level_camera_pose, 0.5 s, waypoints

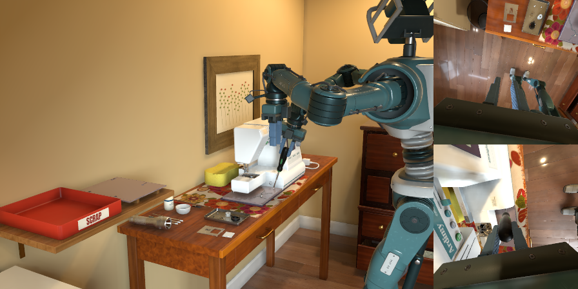R 286 434 1838, -24 95 17, 86 30 -41, 25. L 180 284 1357, 0 100 0, 51 0 86, 23. Base. Camera 1382, 0 21 98, 100 2 0
R571608709476595517586530459025 L545571589500600500551500586023 B500500500

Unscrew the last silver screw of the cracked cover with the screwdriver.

R571608709475595517501518402000
